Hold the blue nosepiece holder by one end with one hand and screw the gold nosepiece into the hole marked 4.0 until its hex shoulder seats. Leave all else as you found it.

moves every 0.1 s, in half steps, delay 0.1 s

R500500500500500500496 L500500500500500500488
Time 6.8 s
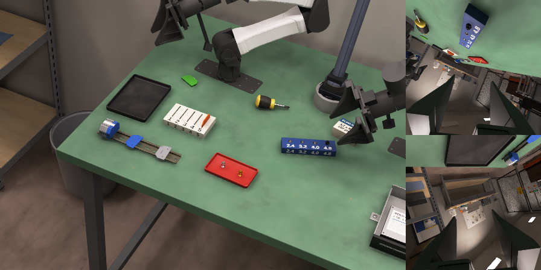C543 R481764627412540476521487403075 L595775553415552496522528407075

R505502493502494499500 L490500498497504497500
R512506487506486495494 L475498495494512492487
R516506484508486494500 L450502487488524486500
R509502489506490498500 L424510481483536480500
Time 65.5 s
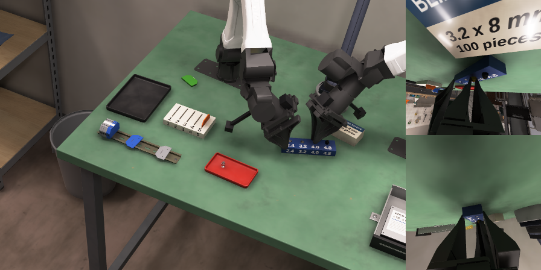C543 R571797568573568498502500600040 L588796567439576478534500406008

L503512510505622493500
L505510509505622493500
L506506508505616493500
L507504505503592495500
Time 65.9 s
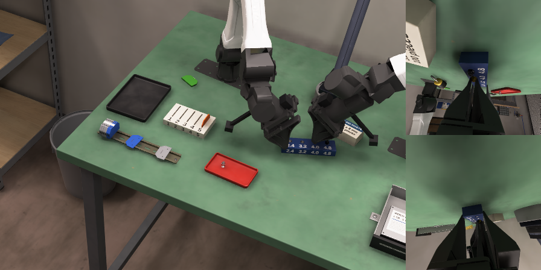C543 R571797568573568498502500600040 L589797568447579530455503411008

L504504502503562497500
L503502500502536499500
hold
hold
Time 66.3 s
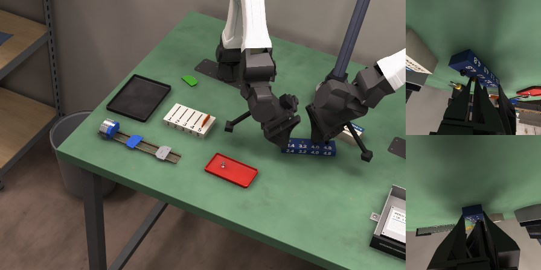C543 R571797568573568498502500600040 L590797568458579544433506426009

hold
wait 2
R502498499500500500518 L500502500498504501515
hold
hold
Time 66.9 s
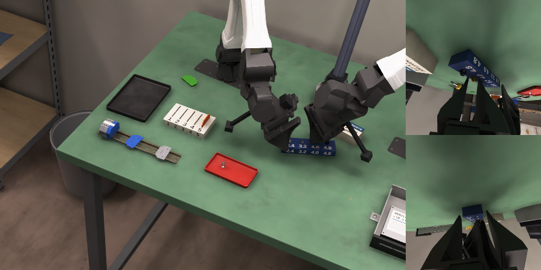C543 R571797568573568499502500600058 L590797569458579544433506426024

hold
R496488498 L502492499
R490466498499500498500 L505474496501502502500
R485438497 L506448492501494502500
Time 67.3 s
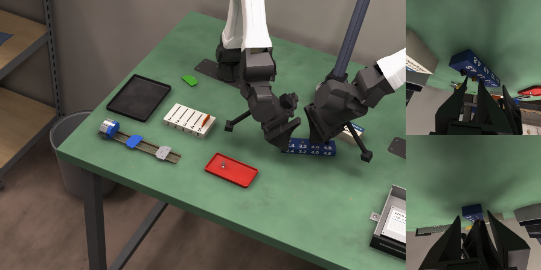C543 R570794568573568499502500600058 L591795568458579545433506426024

R475412495 L510426484500482503500
R473408496 L517412480497472503500
R480426501 L527412480498466501500
R491452505 L530422483498468501500
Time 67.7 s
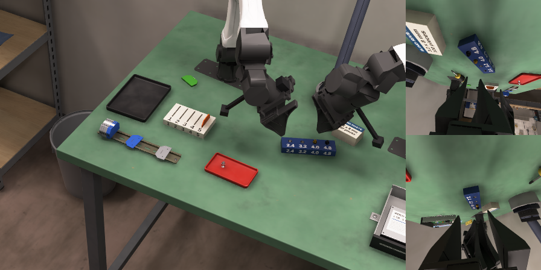C543 R566780568573568498502500600058 L593781565451579537445505416024

R497474503 L525442486500476500500
L519464492500484500500
hold
hold
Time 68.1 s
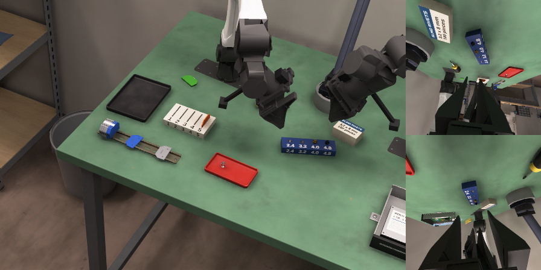C543 R566778568573568499502500600058 L597773563446579531455505411024

hold
L500496497
hold
hold
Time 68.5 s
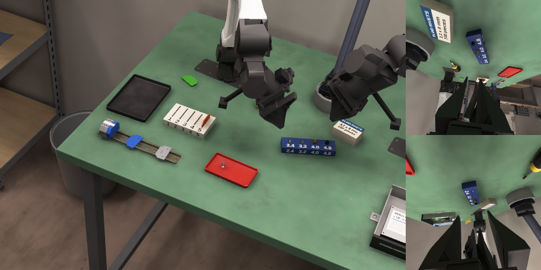C543 R566778568573568499502500600058 L597773563446578531455505411024

hold
hold
hold
hold
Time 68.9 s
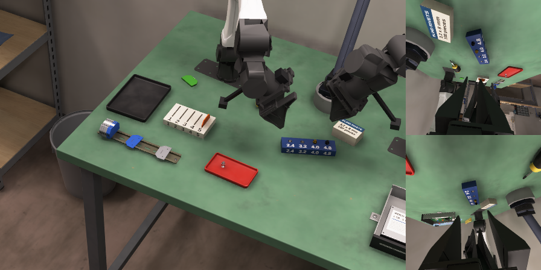C543 R566778568573568499502500600058 L597773563446578531455505411024

done
